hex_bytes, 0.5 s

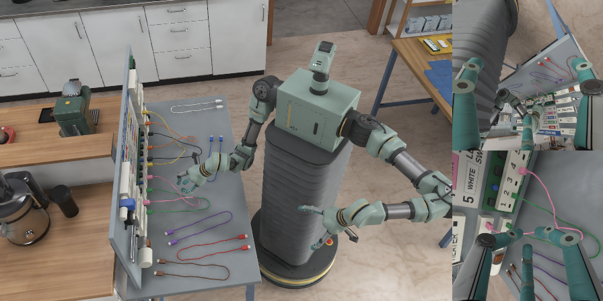R -240 1317 989, -70 71 7, 70 71 -8, 24, tips 0 -17 146, 18 11 146, -19 10 147. L 286 1204 707, -41 85 34, -23 27 -94, 142, tips 0 82 147, 71 -41 147, -71 -41 147. Base. Camera 1491, -3 74 67, 100 4 0

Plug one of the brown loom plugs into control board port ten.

7E780480A7FB7FF801D5D8008008008008008008008008007FF8268058028007FF000800800800800800800800800800B80B6A800
